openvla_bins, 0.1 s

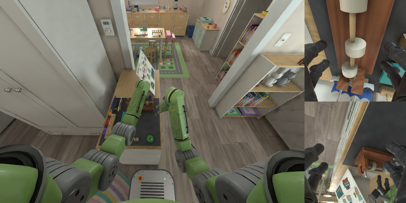R 78 60 726, -12 33 93, -93 28 -22, 100, tips 18 -58 147, 18 58 147, -18 58 147, -18 -58 147. L -119 11 864, -23 44 87, -1 89 -45, 91, tips 18 54 147, 18 -54 147, -18 -54 147, -18 54 147. Base. Camera 754, -1 -62 -78

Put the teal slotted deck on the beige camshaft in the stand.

128 128 128 128 128 128 202 128 128 128 128 128 128 128 128 128 128 128 128 129 125 120 128 129 129 187 128 128 128 128 128 128 128 128 128 128 128 128 128 128 128
